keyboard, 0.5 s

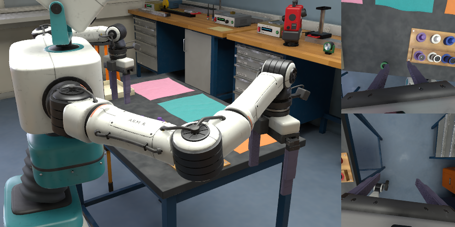R 232 513 829, 0 100 0, 35 0 -94, 128. L -204 538 1449, 0 100 0, 73 0 -68, 64. Base. Camera 628, -1 39 92, 100 2 0

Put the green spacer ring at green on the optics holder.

L> a68 f16 w29
